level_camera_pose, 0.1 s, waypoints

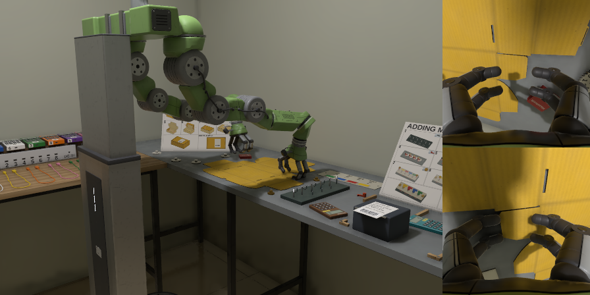R 300 505 1688, -15 97 20, -59 -25 77, 45, tips 18 -31 131, 18 31 130, -18 31 130, -18 -30 131. L 99 465 1946, 16 97 -20, -59 26 76, 45, tips 18 31 131, 18 -30 130, -18 -30 130, -18 30 130. Base. Camera 510, 0 22 98, 100 1 0
R575626672485597520441475577045t500500500i500500500m500500500r500500500 L525616736516597480441526576045t500500500i500500500m500500500r500500500 B500500500

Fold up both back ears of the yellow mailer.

R576622671484596521441474576045 L525616736516597480441526576046 B500501500
